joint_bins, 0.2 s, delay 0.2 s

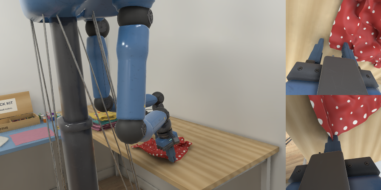R joints -43 -24 111 -8 -76 -55, 282 -68 827, 24 4 -97, 96 16 24, 2. L joints 3 -7 98 2 -90 -71, 393 227 820, 2 -3 -100, -92 -39 0, 50. Torso joints 777. Base. Camera -304 -1041 1368, 42 88 -20, 89 -44 -7

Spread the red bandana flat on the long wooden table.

128 128 128 128 128 128 5 128 128 127 128 129 128 135 128 128 128 128
